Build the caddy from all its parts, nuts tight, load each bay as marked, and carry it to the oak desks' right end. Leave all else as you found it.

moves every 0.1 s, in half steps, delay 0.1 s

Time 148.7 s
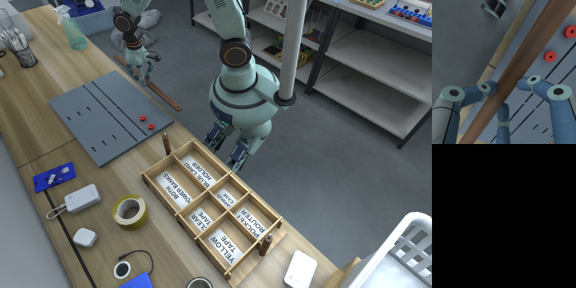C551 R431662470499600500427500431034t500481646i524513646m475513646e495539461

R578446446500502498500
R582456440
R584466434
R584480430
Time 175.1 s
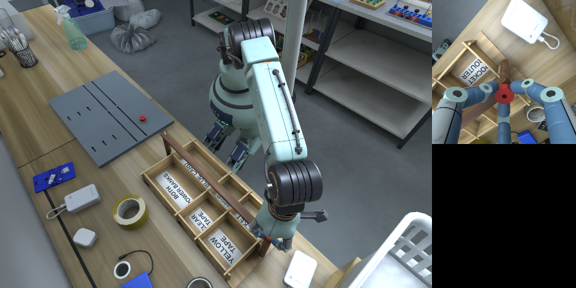C551 R537660306501600501431501427020t500483646i516509646m483510646e524580391

R498498502500612500500
R498498502500612500500
R498498502502612500500
R498498502502612500500
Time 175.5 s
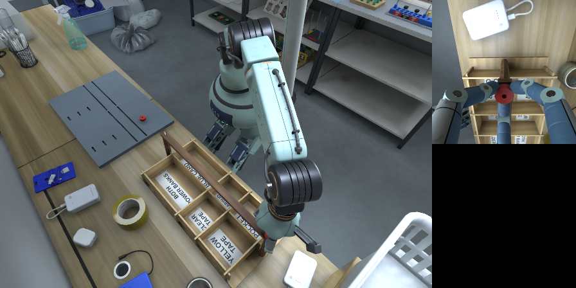C551 R537660306501600500400501501020t500483646i516509646m484509646e524580391

R500498502500612502500
R500498502500612502500
R500498502500610500500
R500498502502602500500
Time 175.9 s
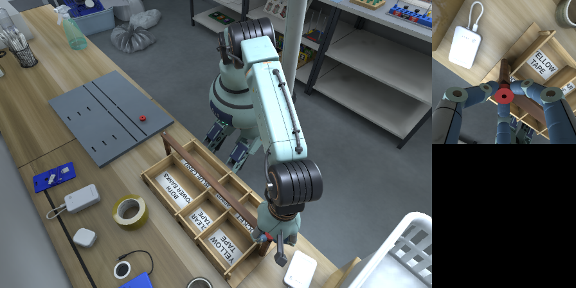C551 R537660306500600500434500575020t500483646i516509646m483509646e524580391

R500498502502566500500
R500498502500524500500i485494493m516490491
Rt500510495i488495494m514492493
Rt500508496i490497495m511493494
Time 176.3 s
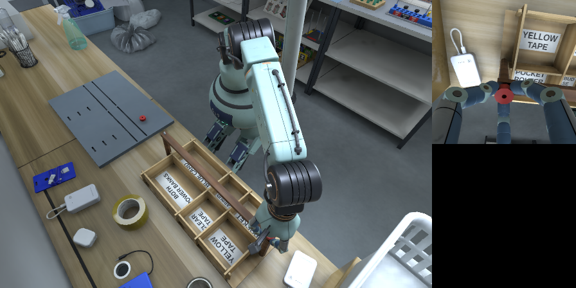C551 R537660306501600500468500595020t500483646i516509646m483509646e524580391

R500498500500498500500t500507497i492497496m509494495
R500496500500494500500t500503499i497499499m503498499
R500496502500482500500t500499500i501500500m499500500
R500496502500448500500t500497500i503501500m498501500
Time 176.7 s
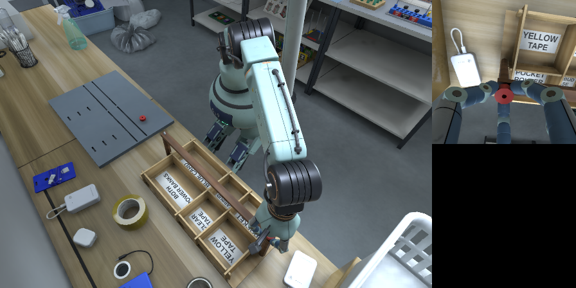C551 R537659306501600500462500592023t500482647i516510646m482509647e524580391

R502496500500414500500t500495500i504502500m496503500
R502498500500398500500t500494499i505503500m496504499
R500500500500394500500i503502501m498502500
R498502500498396500500
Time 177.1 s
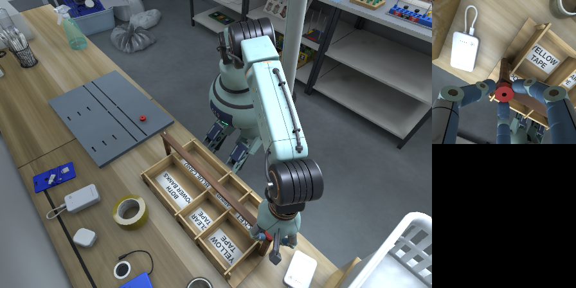C551 R537659306500600501416500554032t500476646i520512646m479512646e524580391

R500502500498398498500
R500500500500398500500
R500500500500394500500t500501501
R500500500500396500500
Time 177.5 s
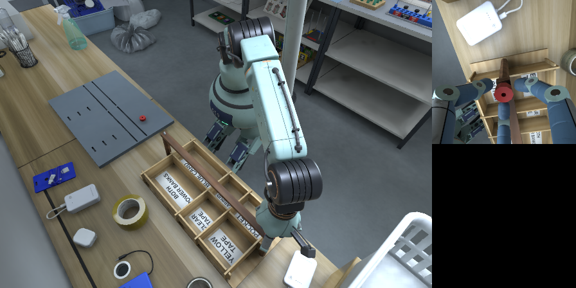C551 R537659306500600500404500470034t500474646i521512647m478513647e524580391

R500500500500396500500
R500500500500396500500
R500500500500396500500
R500500500500396500500
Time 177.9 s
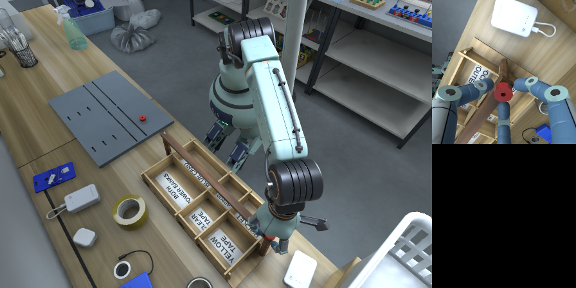C551 R537659306500600500453500412034t500475647i521512647m478513647e524580391

R500500500500396500500
R500500500500396500500
R500500500500394498500
R500500500500396498500
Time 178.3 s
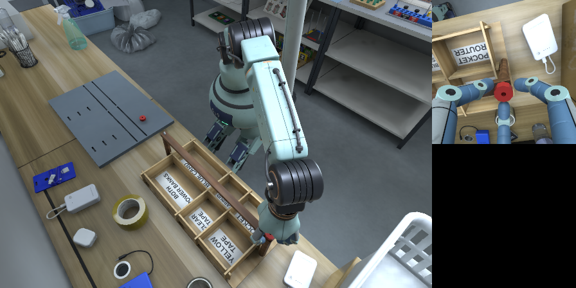C551 R537659306500600500519500402034t500475647i521512647m478513647e524580391

R500500500500396500500
R500500500498396500500
R500500500498396500500
R498500500500396500500
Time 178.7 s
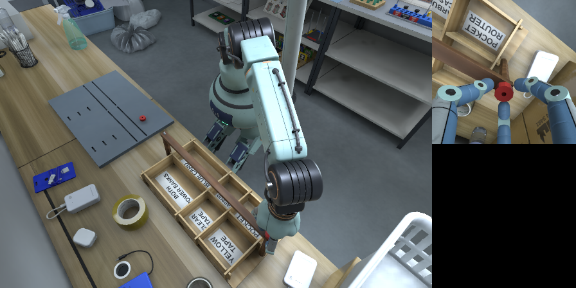C551 R537659306501600500587499451034t500475647i521512647m478513647e524580391

R500500500500394500500
R500500500500396500500
R500498500498396500500
R500500500498396500500
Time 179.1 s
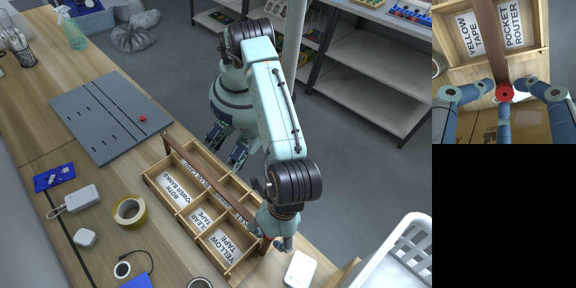C551 R537659306501600501598499518034t500475647i521512647m478513647e524580391

R500500500500396500500
R500500500500396500500
R500500500498396500500
R500500500498394500500
